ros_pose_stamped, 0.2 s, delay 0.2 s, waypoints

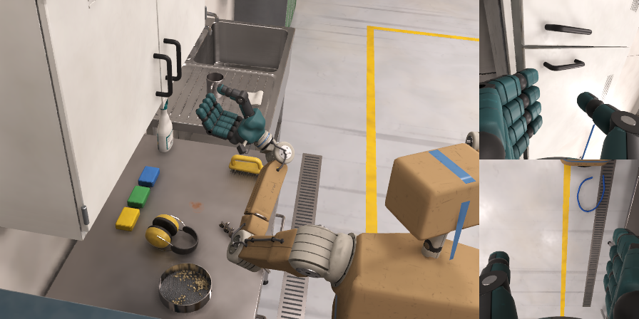R 661 -242 1108, 0 0 -100, 0 100 0, 156, tips 0 -96 181, 43 93 184, 14 93 184, -14 93 184, -43 93 184. L 539 588 1479, 7 80 60, -11 -59 80, 59, tips 0 43 180, 43 -42 184, 14 -42 184, -14 -42 184, -43 -42 184. Camera -839 295 2363, 78 12 -62, 18 -98 4
right_pose: {position: {x: 0.6611, y: -0.2417, z: 1.1083}, orientation: {x: 0.000, y: -1.000, z: 0.001, w: 0.002}}
right_gripper: {position: 0.1564}
right_thumb: {thumb_x: 0.0000, thumb_y: -0.0958, thumb_z: 0.1806}
right_index: {index_x: 0.0427, index_y: 0.0929, index_z: 0.1837}
right_middle: {middle_x: 0.0142, middle_y: 0.0929, middle_z: 0.1837}
right_ring: {ring_x: -0.0142, ring_y: 0.0929, ring_z: 0.1837}
right_little: {little_x: -0.0427, little_y: 0.0929, little_z: 0.1837}
left_pose: {position: {x: 0.5394, y: 0.5885, z: 1.4794}, orientation: {x: 0.007, y: 0.450, z: 0.891, w: 0.067}}
left_gripper: {position: 0.0588}
left_thumb: {thumb_x: 0.0000, thumb_y: 0.0428, thumb_z: 0.1804}
left_index: {index_x: 0.0427, index_y: -0.0418, index_z: 0.1835}
left_middle: {middle_x: 0.0142, middle_y: -0.0418, middle_z: 0.1835}
left_ring: {ring_x: -0.0142, ring_y: -0.0418, ring_z: 0.1835}
left_little: {little_x: -0.0427, little_y: -0.0418, little_z: 0.1835}

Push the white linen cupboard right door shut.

right_pose: {position: {x: 0.6617, y: -0.2422, z: 1.1078}, orientation: {x: 0.000, y: -1.000, z: 0.001, w: 0.001}}
left_pose: {position: {x: 0.5193, y: 0.5639, z: 1.4714}, orientation: {x: 0.004, y: 0.446, z: 0.893, w: 0.066}}
left_gripper: {position: 0.1172}
left_thumb: {thumb_x: 0.0000, thumb_y: 0.0750, thumb_z: 0.1806}
left_index: {index_x: 0.0427, index_y: -0.0715, index_z: 0.1837}
left_middle: {middle_x: 0.0142, middle_y: -0.0715, middle_z: 0.1837}
left_ring: {ring_x: -0.0142, ring_y: -0.0715, ring_z: 0.1837}
left_little: {little_x: -0.0427, little_y: -0.0715, little_z: 0.1837}
